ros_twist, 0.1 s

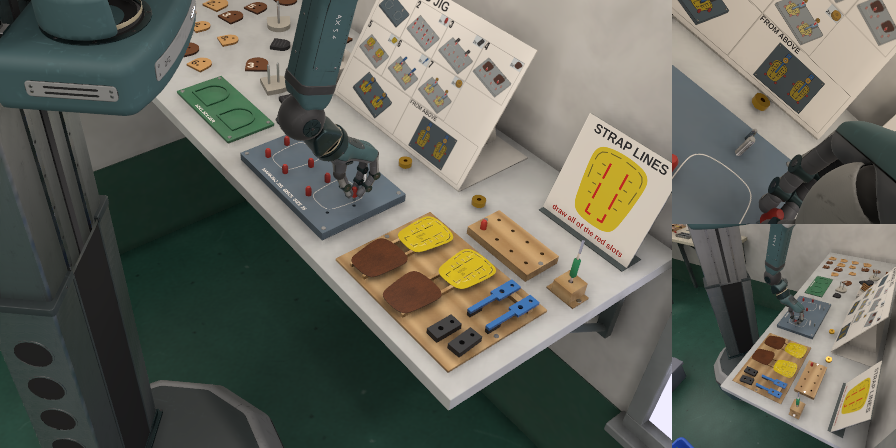R 382 242 879, 0 0 -100, 82 57 0, 3, tips 14 36 124, 24 54 126, 6 54 125. Base. Camera 444 -887 1823, -6 74 -67, 100 10 2

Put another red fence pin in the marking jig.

twist: {linear: {x: -0.006, y: 0.000, z: -0.009}, angular: {x: 0.00, y: 0.00, z: 0.00}}
gripper: {position: 0.000}
thumb: {thumb_x: 0.000, thumb_y: 0.000, thumb_z: 0.000}
index: {index_x: 0.000, index_y: 0.000, index_z: 0.000}
middle: {middle_x: 0.000, middle_y: 0.000, middle_z: 0.000}
cmd_vel: {linear: {x: 0.000, y: 0.000}, angular: {z: 0.00}}
